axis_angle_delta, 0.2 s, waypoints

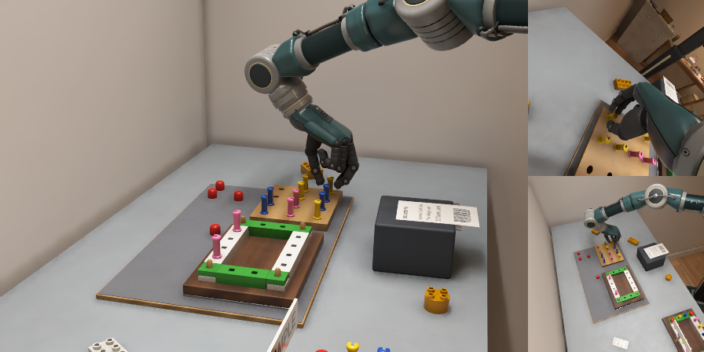R 22 -721 49, 0 1 -100, -56 83 1, 18, tips 15 30 124, 24 63 125, 6 64 125, -10 40 66, -22 39 59. Base. Camera 829 74 443, -60 -73 -33, -77 64 0

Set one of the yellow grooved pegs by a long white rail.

position: 0.1 0.0 -0.2; rotation: 0.13 -0.98 0.13 0.1; gripper: 1.9; index: 0.0 0.1 0.0; middle: 0.0 0.0 0.0; ring: 0.0 0.1 -0.1; little: 0.0 0.0 0.0
base: 0.0 0.0 0.0
